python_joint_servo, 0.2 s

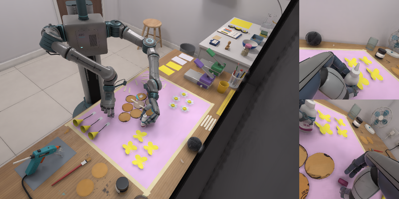R joints 111 4 55 72 61 75 -109, 650 19 31, -1 0 -100, 94 -35 -1, 29, tips 15 25 122, 24 70 123, 6 70 123, -9 32 79, -18 32 70. L joints 82 42 85 63 101 18 -135, 779 171 52, 30 -76 -57, -93 -37 0, 19, tips 15 -27 123, 20 -61 122, 4 -62 123, -12 -59 119, -28 -59 108. Torso joints 648. Camera 1329 -109 846, -62 33 -71, 38 92 9
right.servo_j([1.935, 0.071, 0.961, 1.263, 1.073, 1.307, -1.895])
right.gripper.move(0.029)
right.move_thumb(0.015, 0.025, 0.122)
right.move_index(0.024, 0.070, 0.123)
right.move_middle(0.006, 0.070, 0.123)
right.move_ring(-0.009, 0.032, 0.079)
right.move_little(-0.018, 0.032, 0.070)
left.servo_j([1.436, 0.731, 1.482, 1.095, 1.758, 0.320, -2.353])
left.gripper.move(0.019)
left.move_thumb(0.015, -0.027, 0.123)
left.move_index(0.020, -0.061, 0.122)
left.move_middle(0.004, -0.062, 0.123)
left.move_ring(-0.012, -0.059, 0.119)
left.move_little(-0.028, -0.059, 0.108)
torso.move(0.648)

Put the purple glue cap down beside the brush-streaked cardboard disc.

right.servo_j([1.920, 0.066, 0.957, 1.253, 1.067, 1.297, -1.886])
right.move_index(0.023, 0.070, 0.123)
right.move_ring(-0.009, 0.032, 0.078)
right.move_little(-0.018, 0.032, 0.071)
left.servo_j([1.435, 0.730, 1.483, 1.094, 1.759, 0.320, -2.354])
left.gripper.move(0.005)
left.move_thumb(0.017, -0.059, 0.109)
left.move_index(0.020, -0.047, 0.118)
left.move_middle(0.005, -0.052, 0.119)
left.move_ring(-0.011, -0.056, 0.118)
